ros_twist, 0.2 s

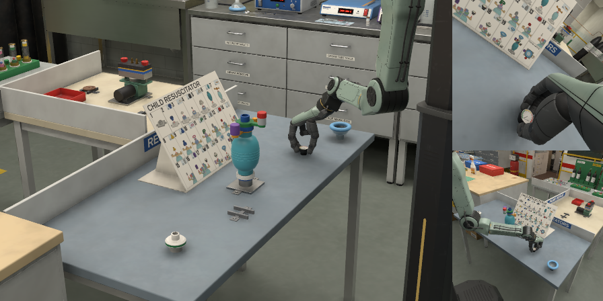R 530 -141 25, 0 0 -100, 98 19 0, 26, tips 19 31 149, 31 76 150, 8 77 150, -13 49 71. Base. Camera -982 1617 994, 68 -62 -39, -68 -73 -2

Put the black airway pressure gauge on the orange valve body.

twist: {linear: {x: -0.001, y: 0.028, z: 0.096}, angular: {x: 0.00, y: 0.00, z: 0.00}}
gripper: {position: 0.011}
thumb: {thumb_x: 0.000, thumb_y: 0.000, thumb_z: 0.000}
index: {index_x: 0.000, index_y: 0.000, index_z: 0.000}
middle: {middle_x: 0.000, middle_y: 0.000, middle_z: 0.000}
ring: {ring_x: 0.000, ring_y: 0.004, ring_z: -0.014}
cmd_vel: {linear: {x: 0.000, y: 0.000}, angular: {z: 0.00}}
